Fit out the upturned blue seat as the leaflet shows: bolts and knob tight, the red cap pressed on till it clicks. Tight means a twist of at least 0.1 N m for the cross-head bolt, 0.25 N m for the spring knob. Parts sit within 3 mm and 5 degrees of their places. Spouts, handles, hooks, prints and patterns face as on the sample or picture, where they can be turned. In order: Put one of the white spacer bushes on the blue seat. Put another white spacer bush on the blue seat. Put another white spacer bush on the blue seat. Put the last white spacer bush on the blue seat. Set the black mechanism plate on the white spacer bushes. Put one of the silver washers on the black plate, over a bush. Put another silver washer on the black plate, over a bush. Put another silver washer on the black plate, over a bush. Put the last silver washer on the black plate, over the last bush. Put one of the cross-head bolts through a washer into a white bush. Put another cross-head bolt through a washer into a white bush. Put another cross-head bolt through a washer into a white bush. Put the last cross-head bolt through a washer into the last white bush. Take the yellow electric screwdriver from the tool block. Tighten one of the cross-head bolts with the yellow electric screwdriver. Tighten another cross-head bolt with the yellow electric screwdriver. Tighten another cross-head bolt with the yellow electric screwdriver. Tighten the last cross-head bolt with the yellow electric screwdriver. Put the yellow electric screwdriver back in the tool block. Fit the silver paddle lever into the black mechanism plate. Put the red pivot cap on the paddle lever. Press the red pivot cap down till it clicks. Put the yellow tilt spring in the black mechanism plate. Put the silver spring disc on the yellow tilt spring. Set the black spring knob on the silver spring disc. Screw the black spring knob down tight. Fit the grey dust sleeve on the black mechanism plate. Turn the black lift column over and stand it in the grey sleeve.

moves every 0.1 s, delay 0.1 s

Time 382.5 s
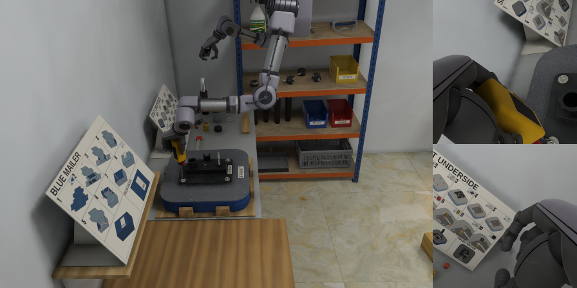C531 R478682775500600500400500504011t515528608i522564610m505543574r489540566l473538559e578663780 L443719602499600501564501423036t515477624i523427626m505427625r488434622l468433609e536661596

hold
hold
hold
hold
L502505501
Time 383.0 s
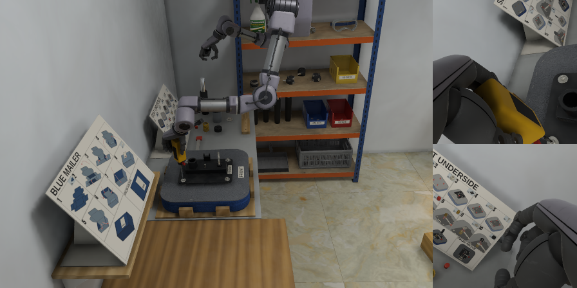C531 R478682775500600500400500504011t515528608i522564610m505543574r489540566l473538559e578663780 L443719602499600501564501423036t515477624i523427626m505427625r488434622l468433609e536661596

L502505501500501499500
hold
hold
hold
hold
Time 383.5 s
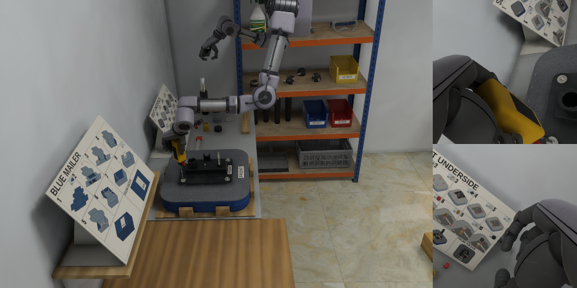C531 R478682775500600500400500504011t515528608i522564610m505543574r489540566l473538559e578663780 L443720602500600501564501423036t515477624i523427626m505427625r488434622l468433609e535661596

hold
hold
hold
L502505500
hold
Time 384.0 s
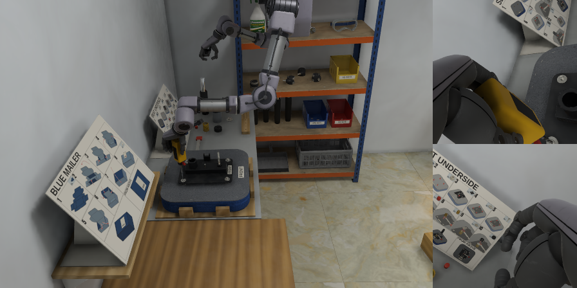C531 R478682775500600500400500504011t515528608i522564610m505543574r489540566l473538559e578663780 L443720602500600501564501423036t516477624i523427626m505427625r488434622l468433609e535661596

L503505501500501499500
L501500501500500500500
hold
L501500501t496460484i498527491m500512495
hold
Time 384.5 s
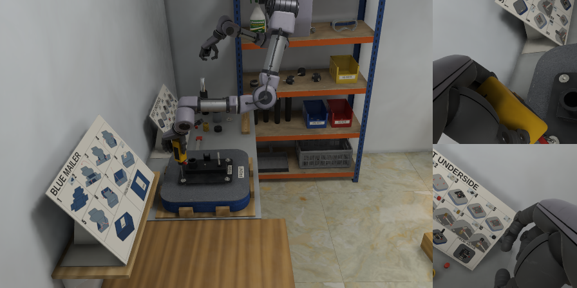C531 R478682775500600500400500504011t515528608i522564610m505543574r489540566l473538559e577663780 L443720602500600500565501424035t524478624i523426626m505430625r488434622l468433609e535661596

hold
hold
L500499500500499500500t499461484m500514495
L500498500500496500500
L499498500500494500500
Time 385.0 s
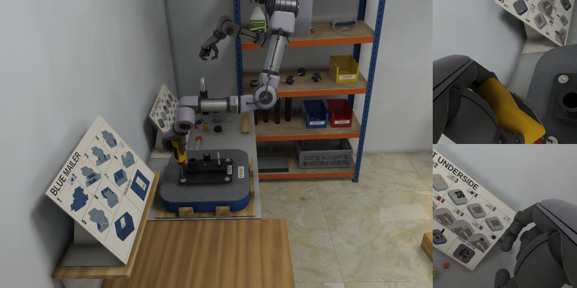C531 R478682775500600500400500504011t515528608i522564610m505543574r489540566l473538559e577663780 L444720602500600500566500425035t517477624i523427626m505427625r488434622l468433609e536662596

L499498500500495500500
hold
hold
L499498499500500500500
hold
hold
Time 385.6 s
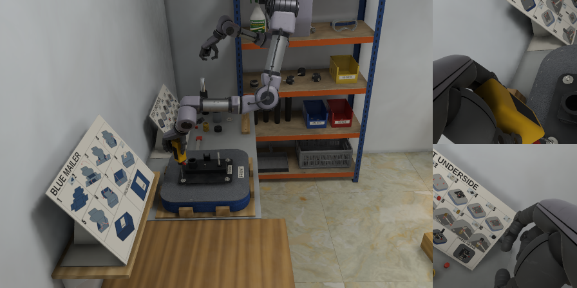C531 R478682775500600500400500504011t515528608i522564610m505543574r489540566l473538559e577663780 L444720602500600501571500430036t514477624i523427626m505426625r488434622l468433609e538662597

L499498499500499500500
L500498500500496500500
L500498500500496500500
L500498500500497500500t505462485m500517494
hold
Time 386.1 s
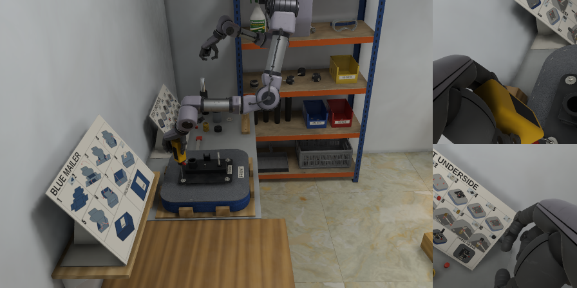C531 R478682775500600500400500504011t515528608i522564610m505543574r489540566l473538559e577663780 L444719602500600501574501433036t512477624i523427626m505426625r488434622l468433609e539663597

hold
Lt507462485
hold
hold
L500497499500499500500
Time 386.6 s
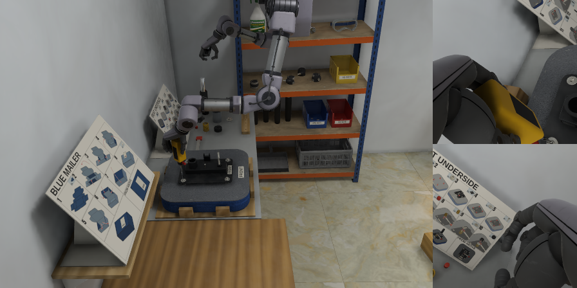C531 R478682775500600500400500504011t515528608i522564610m505543574r489540566l473538559e578663780 L443719602500600501575501434036t512477624i523427625m505426625r488434622l468433609e539663597

L500495500t508461485
L499493500
L499492500500501500500
L499490499500503500500
L501489500500506500500
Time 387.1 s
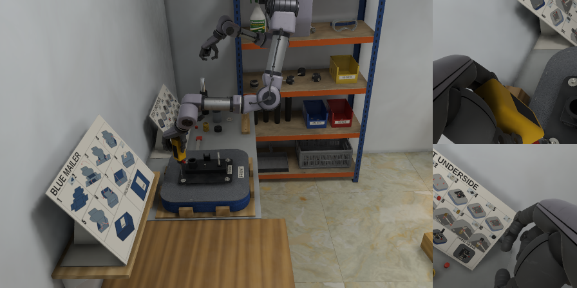C531 R478682775500600500400500504011t515528608i522564610m505543574r489540566l473538559e578663780 L443717602500600501575501434036t514477624i523427625m505426625r488434622l468433609e539662596

L507487500500509500500
L517486500499510500500
L532491499
L545496499500502500500
L552500499
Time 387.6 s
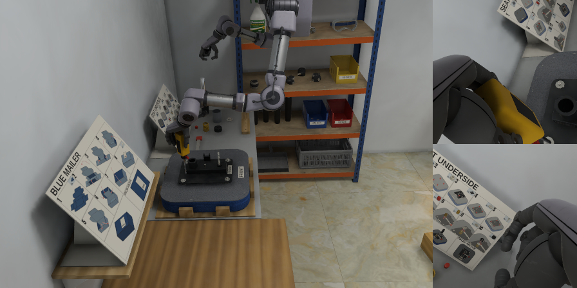C531 R478682775500600500400500504011t515528608i522564610m505543574r489540566l473538559e578663780 L448711602500600500566500425036t514478624i523427625m505427625r488434622l468433609e545660590

L552499499
L551499499
L551499499
L548500500
L544500500
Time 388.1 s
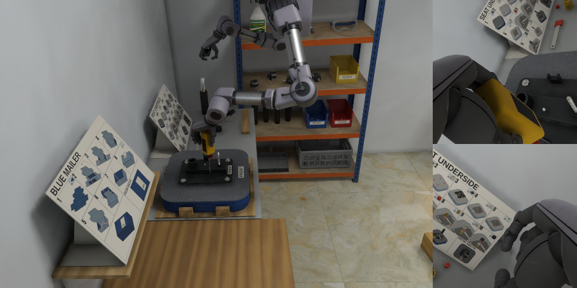C531 R478682775500600499400500504011t515528608i522564610m505543574r489540566l473538559e578663780 L476711601499600500566500425036t515478624i523427625m505427625r488434622l468433609e571646571

L533504500
L523508500
L510510500
L503509499
hold
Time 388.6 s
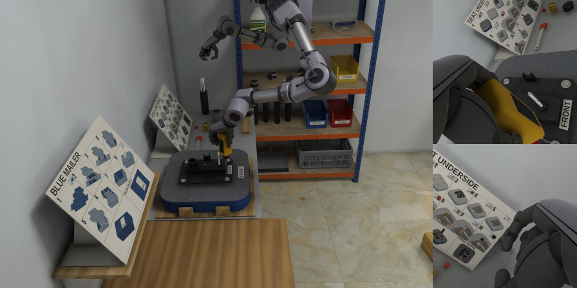C531 R478682775500600500400500504011t515528608i522564610m505543574r489540566l473538559e578663780 L494714600499600500566500425036t515478624i523427625m505427625r488434622l468433609e581634564

L499501500
hold
hold
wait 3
L500500499
hold
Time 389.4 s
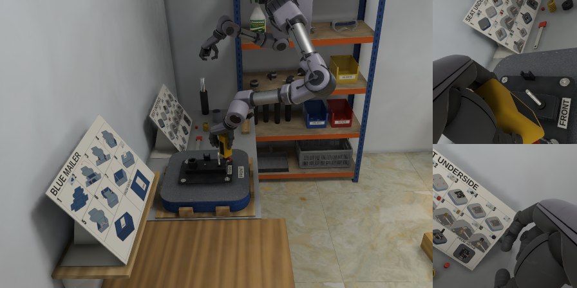C531 R478682775500600500400500504011t515528608i522564610m505543574r489540566l473538559e578663780 L494716600500600500566500425036t515478624i523427625m505427625r488434622l468433609e581636565

L500501499
L500502499
L500503500
L500502500
L500502500
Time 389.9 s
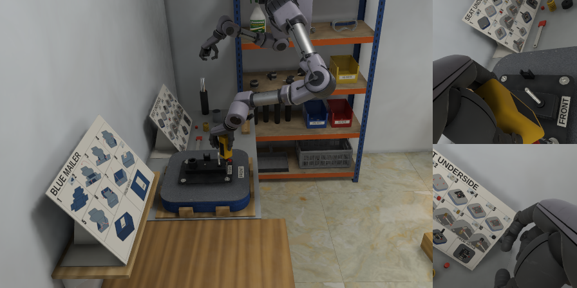C531 R478682775500600500400500504011t515528608i522564610m505543574r489540566l473538559e578663780 L494717600500600500566500425036t515478624i523427625m505427625r488434622l468433609e582637566

L499502500
L499501500
L500500500
hold
hold
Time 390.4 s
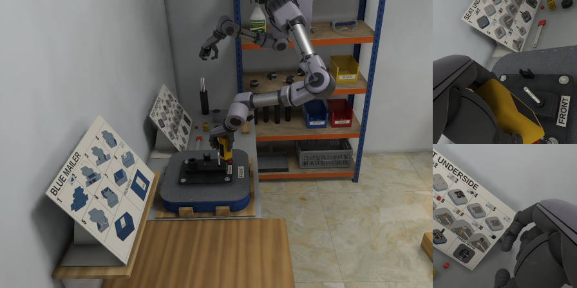C531 R478682775500600500400500504011t515528608i522564610m505543574r489540566l473538559e578663780 L494718600500600500566500425036t515478624i523427625m505427625r488434622l468433609e582638567

hold
L500501499
L500502500
L500503500t507460484m500516495
L500503500500501499500
hold
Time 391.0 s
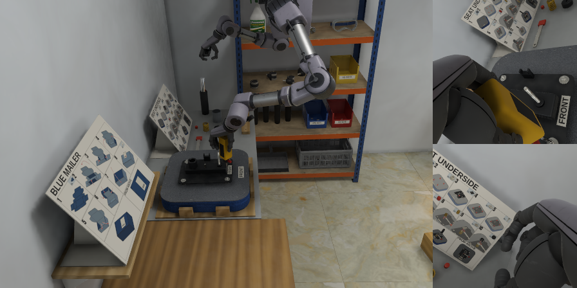C531 R478682775500600500400500504011t515528608i522564610m505543574r489540566l473538559e578663780 L494718600499600500566500425036t515478624i523427625m505427625r488434622l468433609e582639568

L501504500
hold
hold
hold
hold
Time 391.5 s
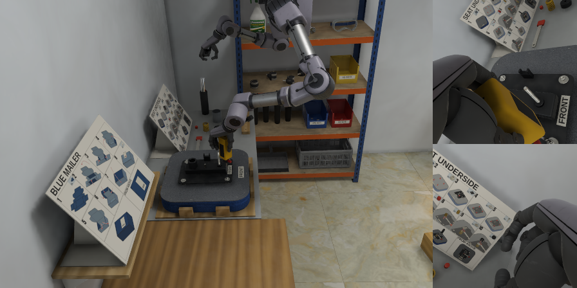C531 R478682775500600500400500504011t515528608i522564610m505543574r489540566l473538559e578663780 L493718600500600500565500424035t516478624i523427625m505427625r488434622l468433609e581639568

L502503500500501500500
hold
L501504500
L501504500
hold
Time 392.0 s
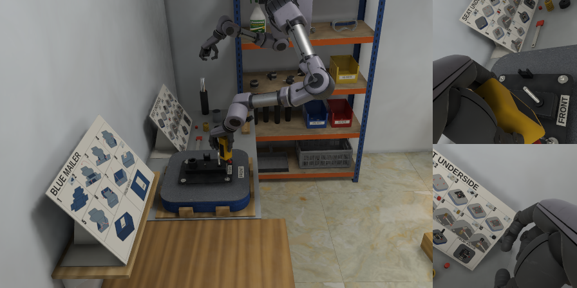C531 R478682775500600500400500504011t515528608i522564610m505543574r489540566l473538559e578663780 L493719600500600500565500424035t516478624i523427625m505427625r488434622l468433609e581639568

Lt504460484m500515495
hold
hold
hold
L502503500500501500500
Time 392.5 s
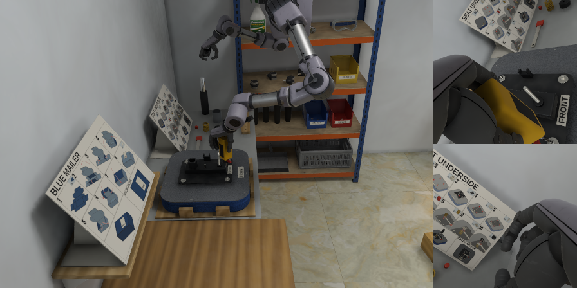C531 R478682775500600500400500504011t515528608i522564610m505543574r489540566l473538559e578663780 L493719600500600500565500424035t515478624i523427625m505427625r488434622l468433609e581639568

L502504500
hold
hold
hold
hold
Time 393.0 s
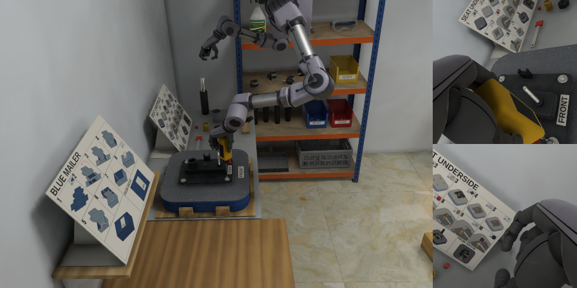C531 R478682775500600500400500504011t515528608i522564610m505543574r489540566l473538559e578663780 L494719600500600500564500423035t515478624i523427625m505427625r488434622l468433609e581639568

hold
hold
hold
hold
L501504500500501499500
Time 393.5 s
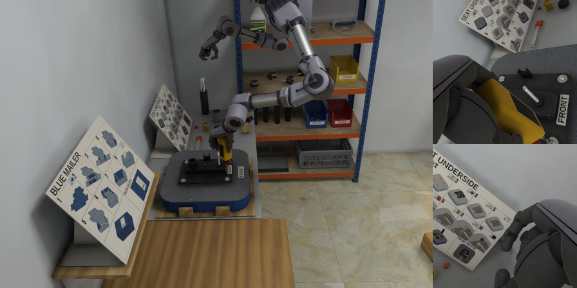C531 R478682775500600500400500504011t515528608i522564610m505543574r489540566l473538559e578663780 L494719600500600500564500423035t515478624i523427625m505427625r488434622l468433609e581639568

hold
hold
hold
hold
hold
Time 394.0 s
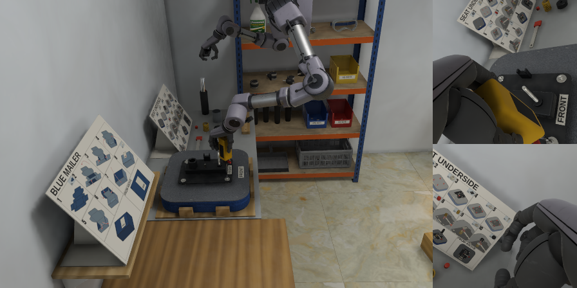C531 R478682775500600500400500504011t515528608i522564610m505543574r489540566l473538559e578663780 L493719600500600500563500422035t515478624i523427625m505427625r488434622l468433609e581640568

hold
hold
L502504500
L502504500500501500500
hold
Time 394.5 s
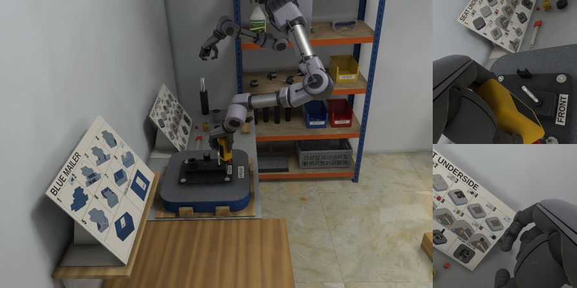C531 R478682775500600500400500504011t515528608i522564610m505543574r489540566l473538559e578663780 L494719600500600500563500422035t515478624i523427625m505427625r488434622l468433609e581640568

hold
L501503500
hold
hold
L501504500
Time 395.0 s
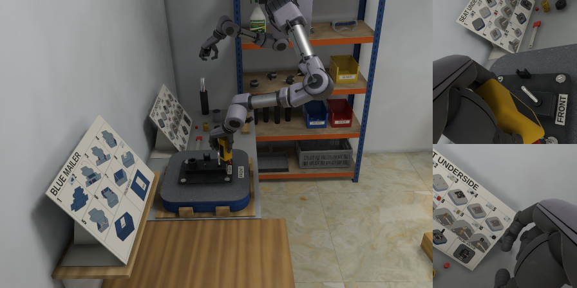C531 R478682775500600500400500504011t515528608i522564610m505543574r489540566l473538559e578663780 L494719600500600500562500422035t515478624i523427625m505427625r488434622l468433609e581640568

hold
hold
L502503500500501500500
hold
L501504500
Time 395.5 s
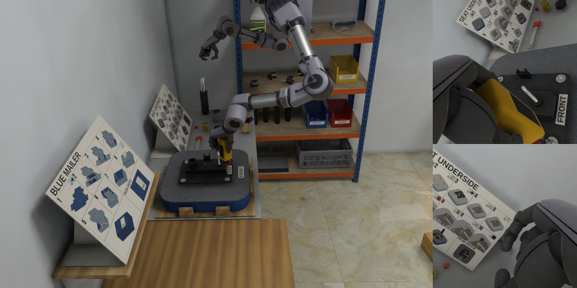C531 R478682775500600500400500504011t515528608i522564610m505543574r489540566l473538559e578663780 L494720600500600500562500422035t515478624i523427625m505427625r488434622l468433609e581640568

hold
hold
hold
hold
L501499501500500500500
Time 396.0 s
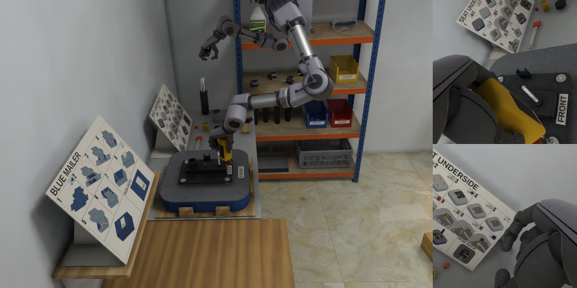C531 R478682775500600500400500504011t515528608i522564610m505543574r489540566l473538559e578663780 L493720599500600500562500422035t517478624i523427625m505428625r488434622l468433609e581640568

Lt497459484m500511497
hold
Lt492459484
L501500502
Lt491459483m500510496
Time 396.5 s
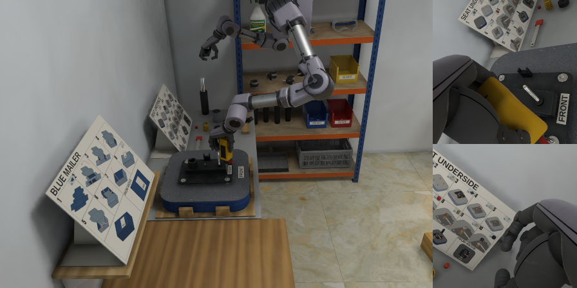C531 R478682775500600500400500504011t515528608i522564610m505543574r489540566l473538559e577663780 L493720599500600500564500423035t524478624i523427625m505431625r488434622l468433609e581640568

L500499501500498500500
L500498501500493500500
L500498501500490500500t491459483
L499498501501490500500
L499497500500494500500
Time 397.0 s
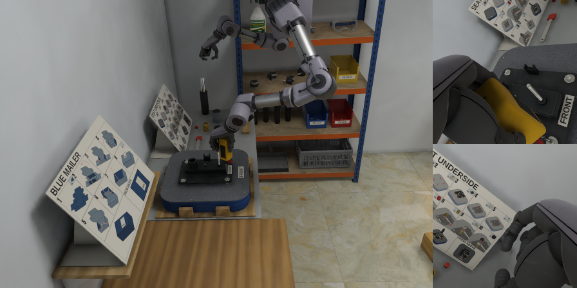C531 R478682775500600500400500504011t515528608i522564610m505543574r489540566l473538559e578663780 L494719600500600500574500433035t517478624i523427625m505428625r488434622l468433609e584640570

Lt497460484i498526492m500514495
hold
hold
L499498500500496501500
L499498500500491501500
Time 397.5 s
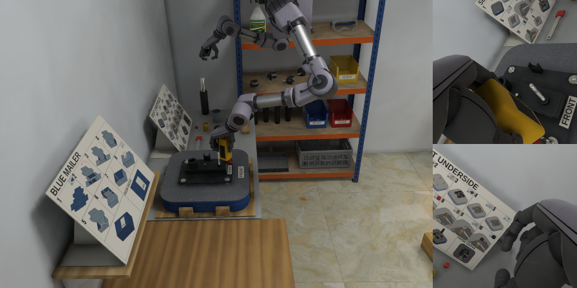C531 R478682775500600500400500504011t515528608i522564610m505543574r489540566l473538559e578663780 L494719600500600500578500437036t515478624i523427625m505427625r488434622l468433609e585641571

L499497500500490500500
L499497499500492500500t503462485
L499497499500496500500
hold
Lt507462485m500517494
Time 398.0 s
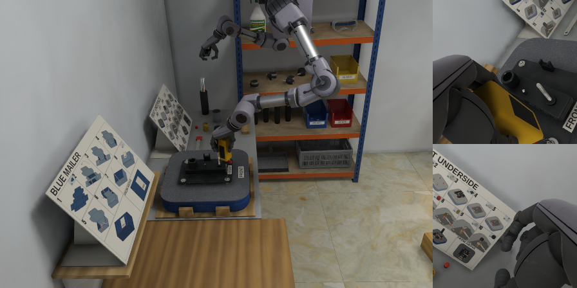C531 R478682775500600500400500504011t515528608i522564610m505543574r489540566l473538559e577663780 L494719600500600500586500449035t509477624i523428625m505426625r488434622l468433609e589643575

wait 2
L500498499500498500500t508461485
L499498499500497500500
L500499500499497500500
L501499500500497500500t509461485
L501499500500498500500
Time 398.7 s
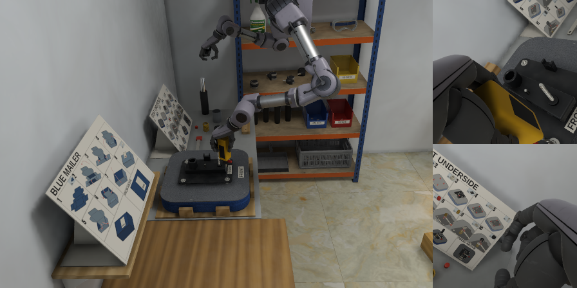C531 R478682775500600500400500504011t515528608i522564610m505543574r489540566l473538559e578663780 L493719600499600500588500452035t510477624i523428625m505426625r488434622l468433609e590644576

hold
hold
L500498500t509461485
L500496500
L500493500
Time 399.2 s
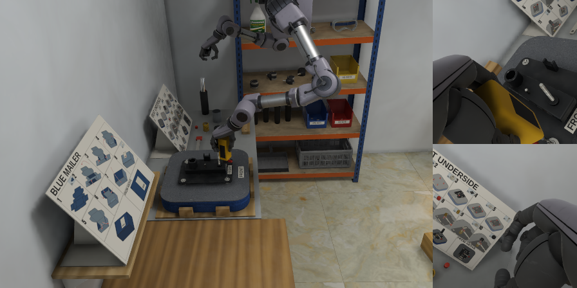C531 R478682775500600500400500504011t515528608i522564610m505543574r489540566l473538559e578663780 L494719600499600500589500454036t512478624i523428625m505426625r488434622l468433609e590644576

L499492500
L499493500500503500500
L500495500500506500500
L500494499500509500500
L500493500500512499500
